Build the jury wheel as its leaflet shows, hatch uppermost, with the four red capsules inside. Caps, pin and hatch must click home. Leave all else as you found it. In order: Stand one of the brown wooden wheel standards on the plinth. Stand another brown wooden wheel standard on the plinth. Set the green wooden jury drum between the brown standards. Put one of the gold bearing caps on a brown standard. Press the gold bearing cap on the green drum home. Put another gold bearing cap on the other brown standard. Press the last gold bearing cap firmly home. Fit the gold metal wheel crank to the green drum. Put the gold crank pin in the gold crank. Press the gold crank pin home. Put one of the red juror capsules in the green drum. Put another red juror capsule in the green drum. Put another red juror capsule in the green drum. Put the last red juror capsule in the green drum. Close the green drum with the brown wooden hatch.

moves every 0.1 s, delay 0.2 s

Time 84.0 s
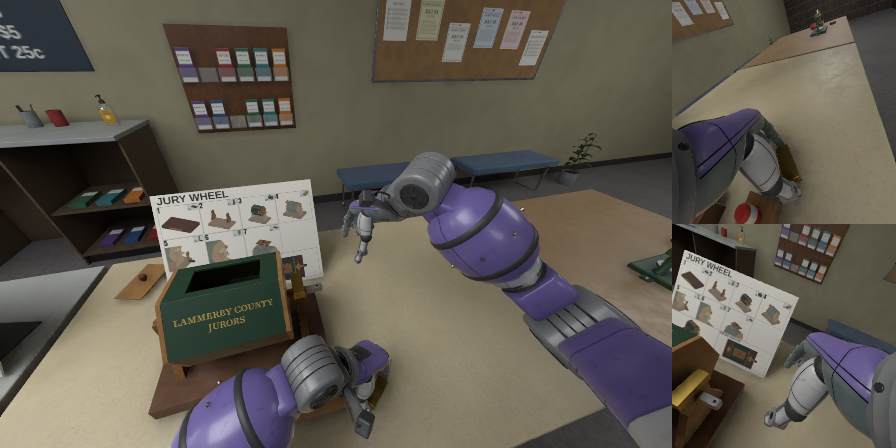C535 R508580348475597493473500596048t515504625i515591625m506544574r490541566e582573294 L519632297519597485437500422037t515490624i515420625m506457574r490460566e432600247 E485535

Lt500501500i500501500
Lt501483498i502516497m500500499r500500499
Lt503464492i505534490m500500497r500500497
Lt505449483i507547480
Lt505451483m500500497r500500497
Lt505449481i505547478m500500497r500500497
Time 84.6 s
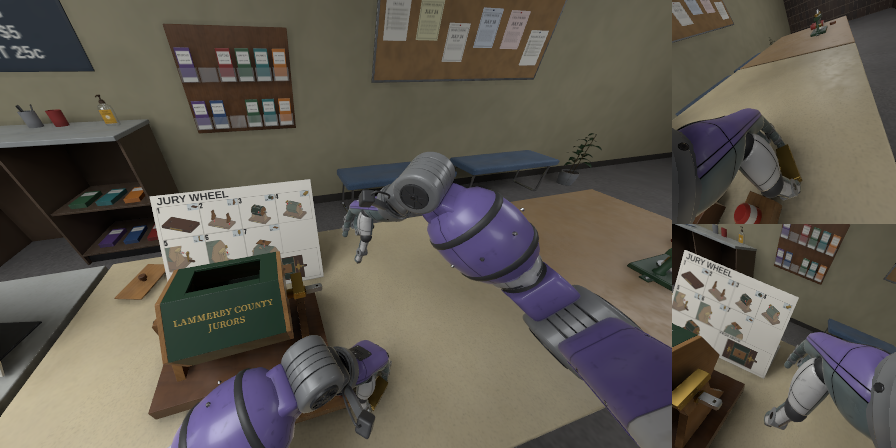C535 R508581348475597493473500596048t515504625i515591625m506544574r490541566e582573294 L519632297519597485437500422032t515487624i517424625m506456572r490460563e432600247 E485535

Lm500500497
Lt505452482i507550478m500500497r500500497
L499494500
L499484500t505455483i507552477m500500497r500499497
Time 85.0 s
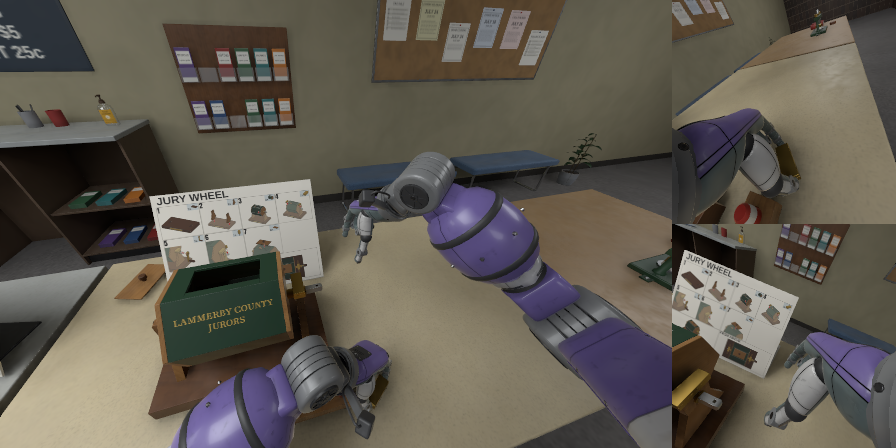C535 R508581348475597493473500596048t515504625i515591625m506544574r490541566e582573294 L519632297519597485437500422030t515483624i515421625m506456569r490460560e432600247 E485535

L498474502
L496468504500499500500
L490462506t506454483m500500497r500499499
L483454510500498500500e490483520
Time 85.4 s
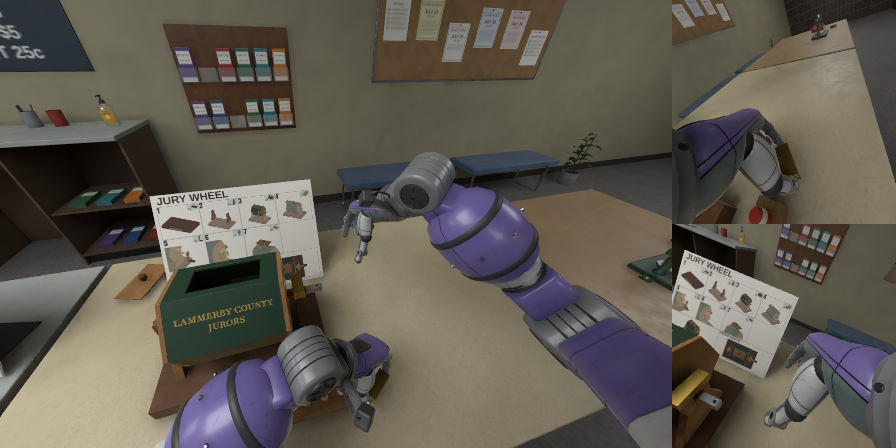C535 R508581348475597493473500596048t515504625i515591625m506544574r490541566e582573294 L518625298519597485437500422030t515483624i515421625m506456566r490459558e432599248 E485535

L479449513500497500500
L477445515499497500500m500499499r500499499
R500501500 L475442515499497500500
L473442515500496500500
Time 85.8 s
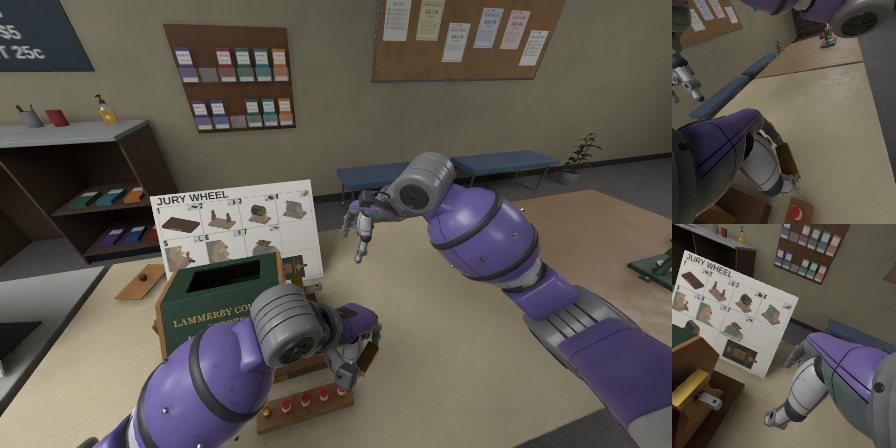C535 R508581348475597493473500596048t515504625i515591625m506544574r490541566e582573294 L510602303520597486441500420030t515483624i515420625m506456563r490458557e428591259 E485535

L470445515500495500500
L464450515499494500500
L456456514499492500500
L449466512500490501500
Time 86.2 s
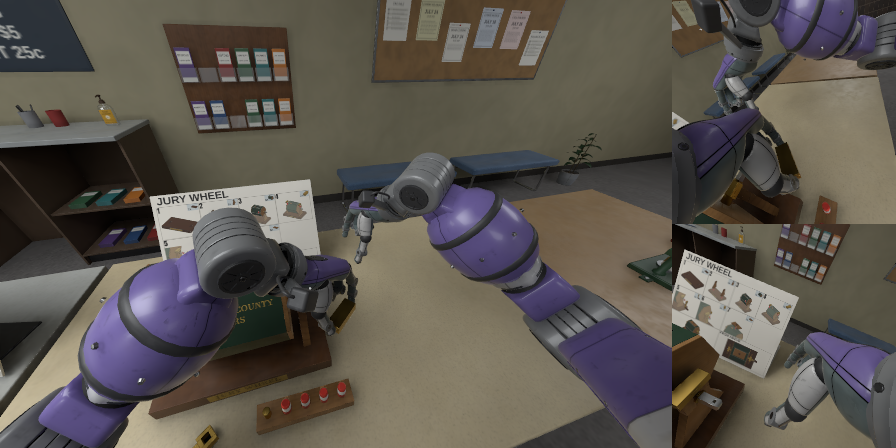C535 R508581348475597493473500596048t515504625i515591625m506544574r490541566e582573294 L499581309521597487445501416030t515483624i515420625m506455563r490457556e424583266 E485535

L444475511500488501500
L439484509500486500500
L437492508500485500500
L437498507500485500500
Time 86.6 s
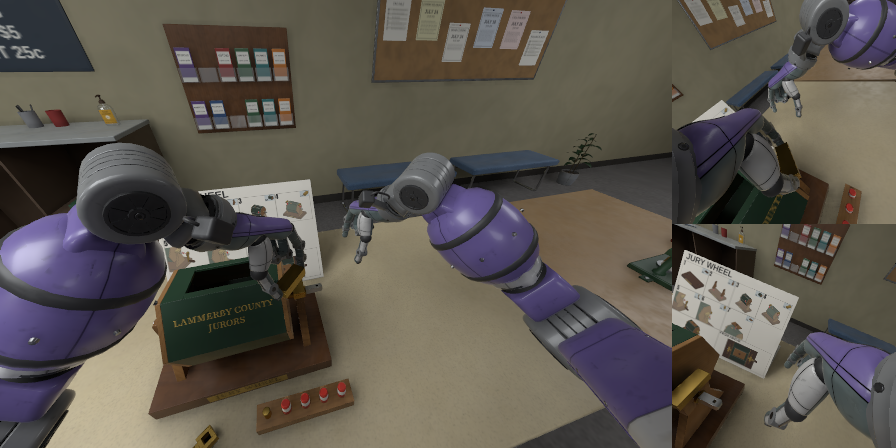C535 R508581348475597493473500596048t515504625i515591625m506544574r490541566e582573294 L477568314522597490460500409030t515483624i515420625m506455563r490457556e414574266 E485535

L437500506500485500500
L436500506500485501500
L436500506500485501500
L437501505500485500500
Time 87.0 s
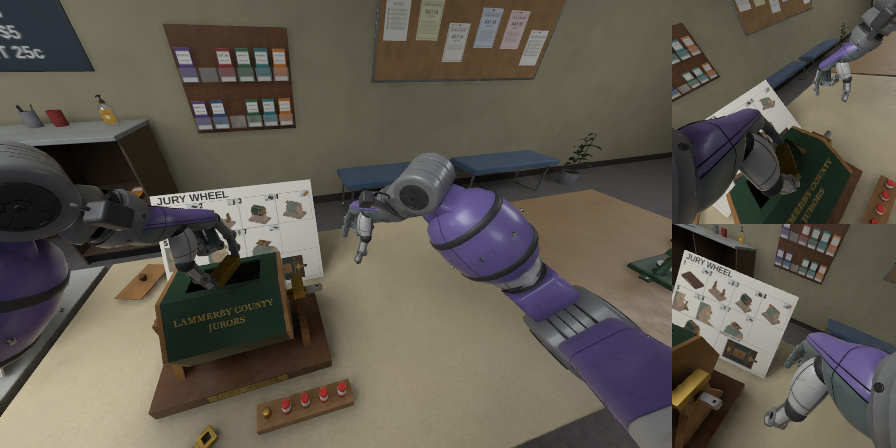C535 R508581348475597493473500596048t515504625i515591625m506544574r490541566e582573293 L450567317525597496481501402030t515483624i515420625m506455563r490457556e400572255 E485535

L437504504500484500500
L438511502499482501500
L454523497500482501500
L484537489500484501500
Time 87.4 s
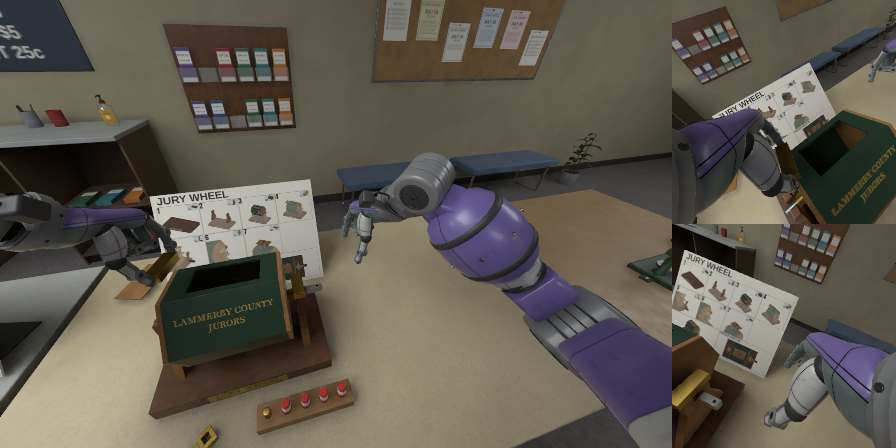C535 R508581348475597493473500596048t515504625i515591625m506544574r490541566e582573294 L422568319525597501504500400030t515483624i515420625m506455563r490457556e391570243 E485535

L506542485500488501500
L515534487500493500500
L512522491500496500500
L506510496
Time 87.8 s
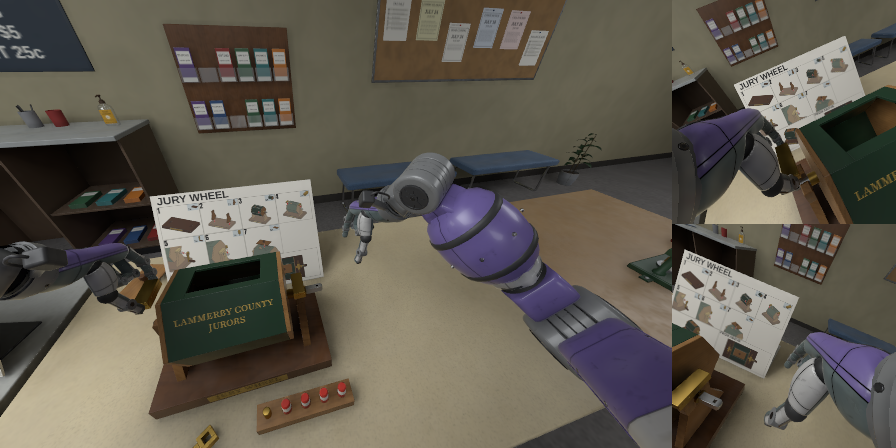C535 R508581348475597493473500596048t515504625i515591625m506544574r490541566e582573294 L417584315524597506526500403030t515483624i515420625m506455563r490457556e389576227 E485535

hold
hold
hold
L500501500500501499500
L500503499501501498500
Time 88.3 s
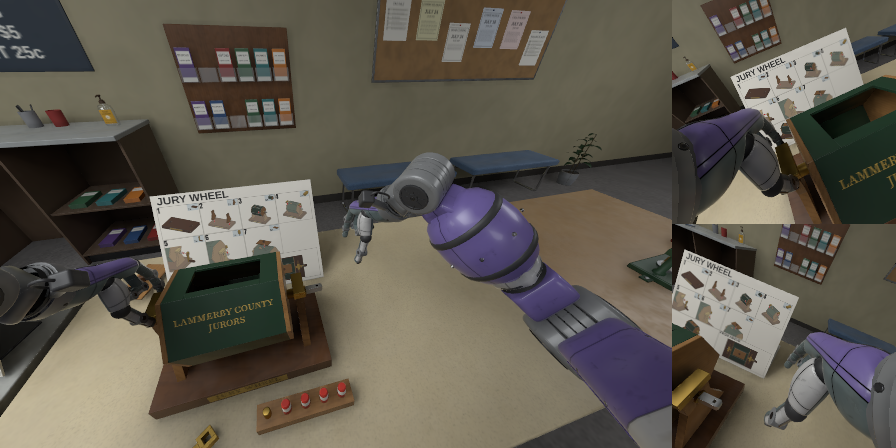C535 R508581348475597493473500596048t515504625i515591625m506544574r490541566e582573294 L418587314523597507527500404030t515483624i515420625m506455563r490457556e390578226 E485535

L500505498501501497500
L500505498501501498500
L500504499
L500504500500501499500
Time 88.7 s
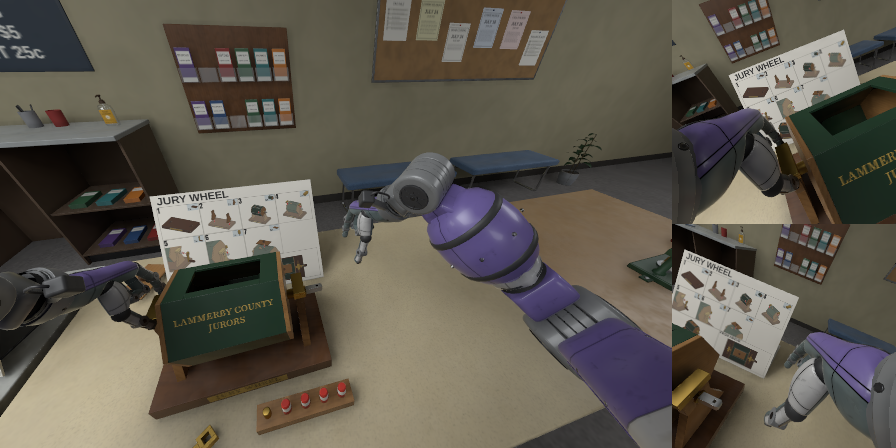C535 R508581348475597493473500596048t515504625i515591625m506544574r490541566e582573294 L419588313527596507525500403030t515483624i515420625m506455563r490457556e390579223 E485535

L500504500
L500505500
L500505500
L500505500
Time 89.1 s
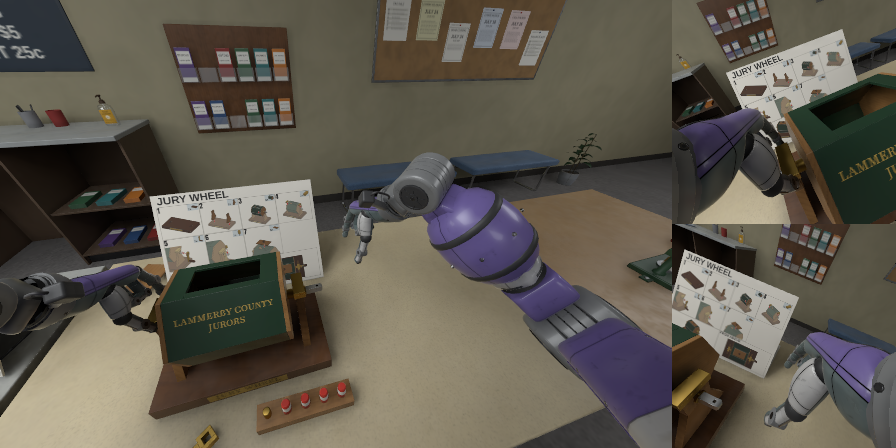C535 R508581348475597493473500596048t515504625i515591625m506544574r490541566e582573294 L419590313527596507525500403030t516483624i515420624m506455563r490457556e391579222 E485535

hold
hold
L500501500t503463488i505544485
Lt501485498i501518498
Lt500501500i499500500
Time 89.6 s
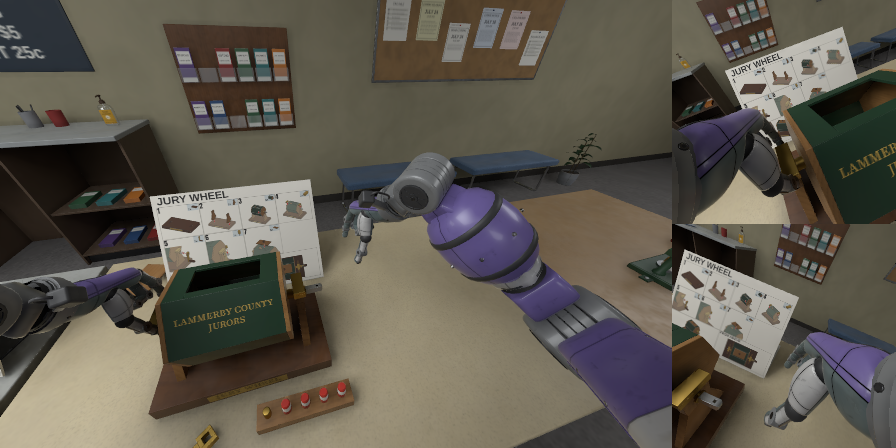C535 R508581348475597493473500596048t515504625i515591625m506544574r490541566e582573294 L419591313527596507525500403030t516483624i515420624m506455563r490457556e391580222 E485535

Lt500501500i499498500
Lt500501500i500498500
Lt500501500i500498500
Lt500504500i500496500m500500501r500500501
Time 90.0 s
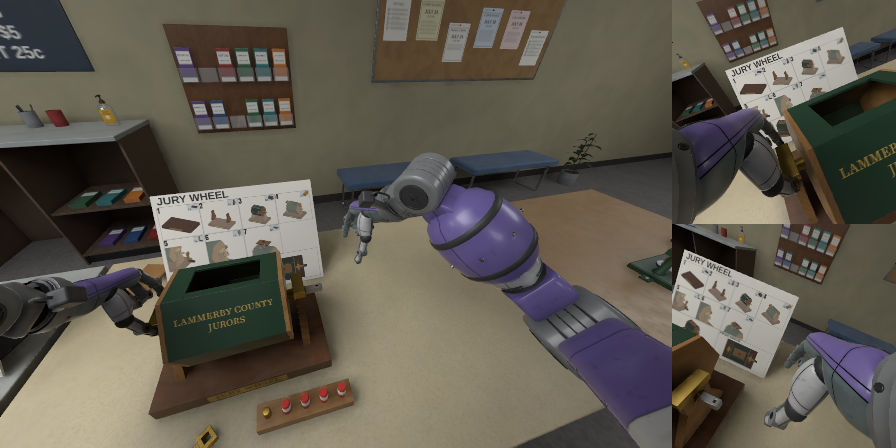C535 R508581348475597493473500596048t515504625i515591625m506544574r490541566e582573294 L418591313527596507525500403034t516486624i515418625m506455563r490457556e391580221 E485535

Lt500512499i500489500m500501505r500501505
Lt500511500i500489501m500502507
Li500494500m500502508r500501505
Lt500502500i500501500m500500506r500501505
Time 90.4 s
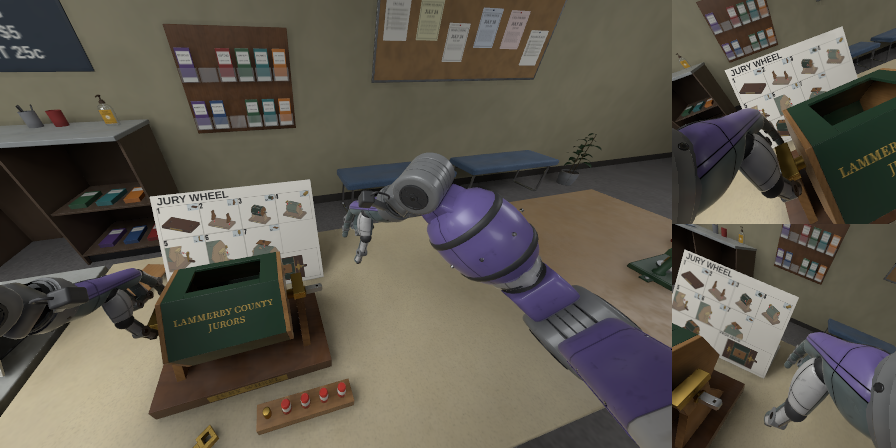C535 R508581348475597493473500596048t515504625i515591625m506544574r490541566e582573294 L419592313527596507525500403048t516495624i515408625m506457567r490458560e391580221 E485535

Lt499500500i500504500m500499504r500501505
Li500502500
hold
L500499501m500500501
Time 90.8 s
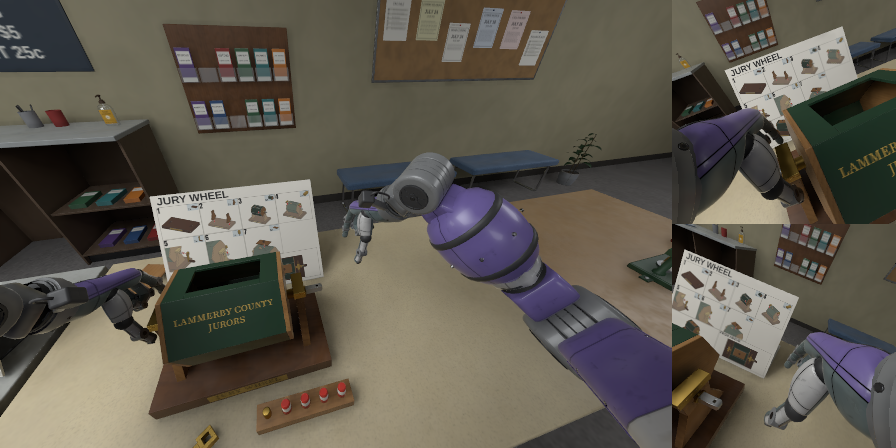C535 R508581348475597493473500596048t515504625i515591625m506544574r490541566e582573294 L419592313527596507525500403049t515497624i515410625m506457573r490459566e391580221 E485535

L499492503
L499484506
L496486517500500501500
L494494527500500502500
L495503524
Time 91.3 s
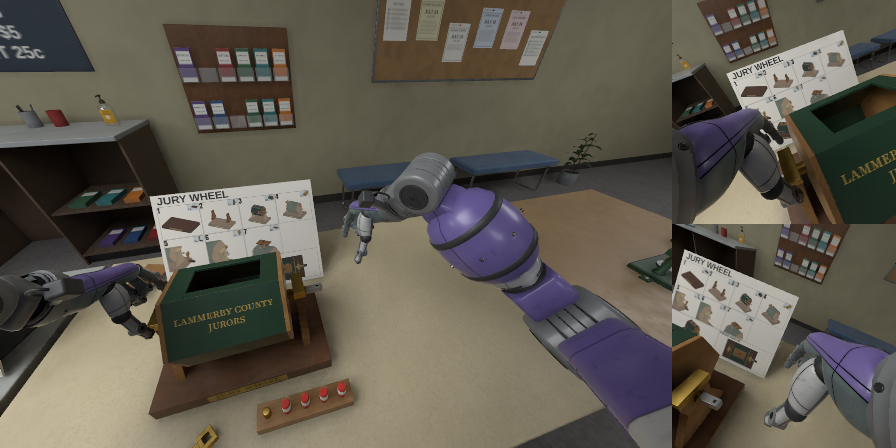C535 R508581348475597493473500596048t515504625i515591625m506544574r490541566e582573294 L418588314527596507525500403049t515497624i515410625m506457574r490459566e390578224 E485535

L497508515500500501500
L498510506500499501500
L499513501t500495501
L500517501t499493501
